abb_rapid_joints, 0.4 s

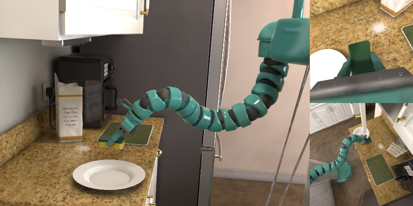R joints -56 15 22 20 12 -32 -146, 749 137 86, 65 3 -76, 5 -100 0, 52. Torso joints 723. Camera 370 1427 545, 16 -96 -22, -98 -17 5
MoveAbsJ [-56.0,14.9,22.3,20.5,11.6,-32.3,-145.7], vmax, fine, tool0;
g_MoveTo 51.8;
Set_torso [723.3];

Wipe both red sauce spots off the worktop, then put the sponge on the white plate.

MoveAbsJ [-62.2,16.7,19.5,18.1,8.3,-29.9,-152.8], vmax, fine, tool0;
g_MoveTo 50.7;
